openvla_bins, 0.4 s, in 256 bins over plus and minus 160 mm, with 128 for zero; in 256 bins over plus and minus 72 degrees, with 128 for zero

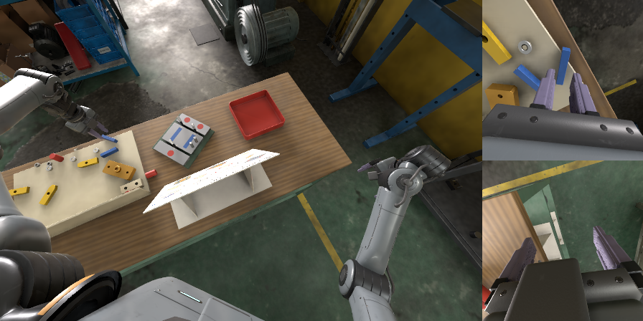R 475 79 665, 0 36 93, 36 87 -34, 94. L -612 -121 797, 0 36 93, 33 -88 34, 26. Base. Camera 775, 0 -36 -93

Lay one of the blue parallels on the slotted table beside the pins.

128 128 128 128 128 128 255 128 132 136 128 128 128 71 128 128 128
